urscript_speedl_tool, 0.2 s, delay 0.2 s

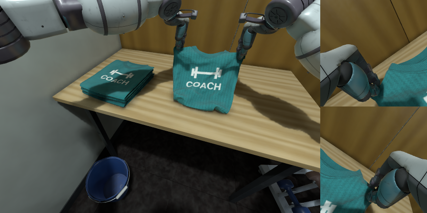R 359 229 579, 8 97 22, 26 -24 94, 0, tips 22 42 153, 30 63 155, 6 62 154. L 99 228 680, 9 97 23, -38 25 -89, 0, tips 20 -42 154, 30 -58 153, 6 -59 154. Base. Head -3 44. Camera 429, 0 70 72, 100 0 0

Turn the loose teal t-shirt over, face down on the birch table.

speedl(in_tool([-0.004, -0.029, -0.124, -0.17, 0.00, 0.01]), a=5) # right
rq_move(255) # right
set_thumb([0.000, 0.000, 0.000]) # right
set_index([0.000, 0.000, 0.000]) # right
set_middle([0.000, 0.000, 0.000]) # right
speedl(in_tool([0.010, 0.034, -0.127, 0.17, -0.04, 0.00]), a=5) # left
rq_move(255) # left
set_thumb([0.000, 0.000, 0.000]) # left
set_index([0.000, 0.000, 0.000]) # left
set_middle([0.000, 0.000, 0.000]) # left
set_base([0.000, 0.000, 0.00])
set_head([0.00, 0.00])
